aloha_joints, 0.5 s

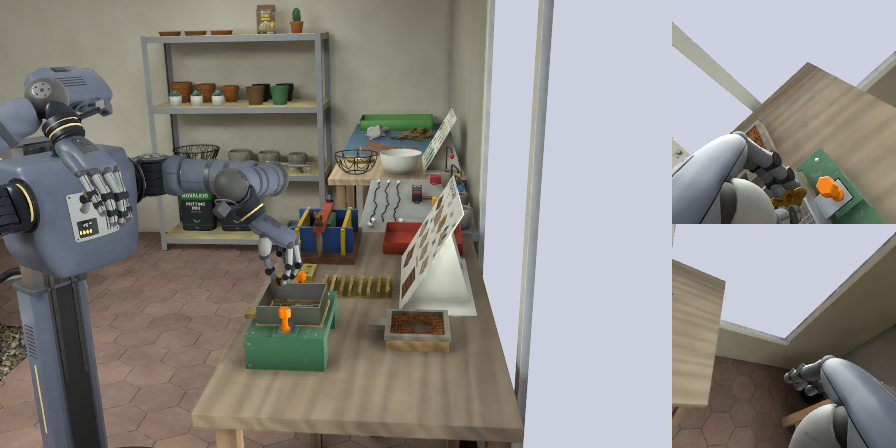R joints 115 52 -72 107 -94 101 -126, 491 -224 395, 0 0 -100, 100 0 0, 96, tips 15 -12 123, 21 106 124, 4 106 125, -13 107 122, -28 104 102. L joints 89 25 -79 94 52 -98 84, 612 97 190, 1 0 -100, -92 -38 0, 9, tips 15 -33 125, 25 -57 126, 6 -57 125, -10 -43 56, -22 -41 51. Torso joints 678. Base. Camera 1483 -904 704, -56 78 -29, 81 58 -2
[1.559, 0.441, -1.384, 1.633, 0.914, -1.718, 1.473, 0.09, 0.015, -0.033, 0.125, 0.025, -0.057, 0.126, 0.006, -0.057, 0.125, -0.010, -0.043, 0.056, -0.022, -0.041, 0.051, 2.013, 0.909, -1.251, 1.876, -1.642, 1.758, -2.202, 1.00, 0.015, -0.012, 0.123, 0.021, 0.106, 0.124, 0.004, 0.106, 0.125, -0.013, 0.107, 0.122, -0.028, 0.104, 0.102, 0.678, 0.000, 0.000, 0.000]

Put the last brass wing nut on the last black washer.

[1.615, 0.761, -1.372, 1.932, 1.025, -1.835, 1.582, 0.00, 0.018, -0.049, 0.120, 0.022, -0.048, 0.123, 0.006, -0.051, 0.122, -0.010, -0.044, 0.055, -0.021, -0.041, 0.052, 2.014, 0.909, -1.251, 1.877, -1.642, 1.759, -2.201, 1.00, 0.015, -0.012, 0.123, 0.021, 0.106, 0.124, 0.004, 0.106, 0.125, -0.013, 0.107, 0.122, -0.028, 0.104, 0.102, 0.678, 0.000, 0.000, 0.000]
